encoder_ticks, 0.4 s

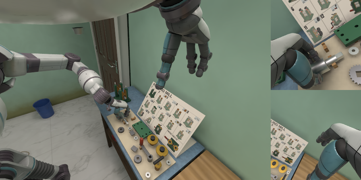R joints 13 120 20 118 -79 60 -140, 579 -381 566, 0 0 -100, 100 0 0, 119, tips 21 -14 152, 30 130 154, 6 130 155. L joints 84 40 -101 119 25 -75 92, 588 43 42, 0 0 -100, -100 2 0, 35, tips 22 -30 153, 34 -85 154, 9 -85 154. Torso joints 531. Camera 311 -566 721, 46 70 -56, 83 -55 -1
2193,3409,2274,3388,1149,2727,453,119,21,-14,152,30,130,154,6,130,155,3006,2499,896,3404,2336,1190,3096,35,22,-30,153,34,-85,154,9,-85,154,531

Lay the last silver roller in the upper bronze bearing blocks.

2192,3409,2273,3389,1148,2726,454,119,21,-14,152,30,130,154,6,130,155,3071,2523,929,3458,2419,1152,3071,21,24,-56,146,32,-71,150,8,-72,150,532
